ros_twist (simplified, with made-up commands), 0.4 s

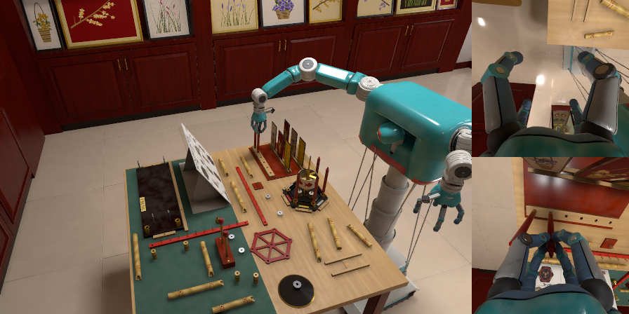R 477 -571 164, -1 0 -100, 69 73 -1, 8, tips 0 -10 123, 11 0 123, 0 12 123, -10 0 123. L 315 403 343, -1 -1 -100, 67 -74 0, 106, tips 0 60 123, 59 0 123, 0 -60 124, -60 0 123. Base. Camera 1228 865 1178, -31 -74 -59, -92 40 -2

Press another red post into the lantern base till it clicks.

right_twist: {linear: {x: 0.001, y: 0.000, z: 0.002}, angular: {x: 0.00, y: 0.00, z: 0.00}}
right_gripper: {position: 0.000}
right_thumb: {thumb_x: 0.000, thumb_y: 0.028, thumb_z: -0.029}
right_index: {index_x: -0.037, index_y: 0.000, index_z: -0.047}
right_middle: {middle_x: 0.000, middle_y: -0.037, middle_z: -0.048}
right_ring: {ring_x: 0.035, ring_y: 0.000, ring_z: -0.046}
left_twist: {linear: {x: 0.000, y: 0.000, z: 0.000}, angular: {x: 0.00, y: 0.00, z: 0.00}}
left_gripper: {position: 0.106}
left_thumb: {thumb_x: 0.000, thumb_y: 0.000, thumb_z: 0.000}
left_index: {index_x: 0.000, index_y: 0.000, index_z: 0.000}
left_middle: {middle_x: 0.000, middle_y: 0.000, middle_z: 0.000}
left_ring: {ring_x: 0.000, ring_y: 0.000, ring_z: 0.000}
cmd_vel: {linear: {x: 0.000, y: 0.000}, angular: {z: 0.000}}
